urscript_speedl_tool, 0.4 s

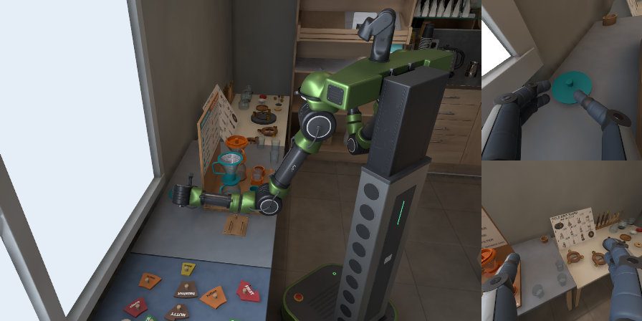R 315 678 1827, -82 34 46, 49 0 87, 126, tips 0 -75 146, 12 74 147, -12 74 147. L -277 994 1375, -45 42 79, 88 34 32, 34, tips 0 26 146, 12 -25 146, -12 -25 147. Base. Camera 1075, 0 52 85, 100 1 0

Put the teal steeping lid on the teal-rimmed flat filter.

speedl(in_tool([0.000, 0.000, 0.000, 0.00, 0.00, 0.00]), a=5) # right
rq_move(0) # right
set_thumb([0.000, 0.000, 0.000]) # right
set_index([0.000, 0.000, 0.000]) # right
set_middle([0.000, 0.000, 0.000]) # right
speedl(in_tool([0.010, 0.011, 0.017, -0.06, 0.02, 0.04]), a=5) # left
rq_move(186) # left
set_thumb([0.000, 0.000, 0.000]) # left
set_index([0.000, 0.000, 0.000]) # left
set_middle([0.000, 0.000, 0.000]) # left
set_base([0.000, 0.000, 0.000])
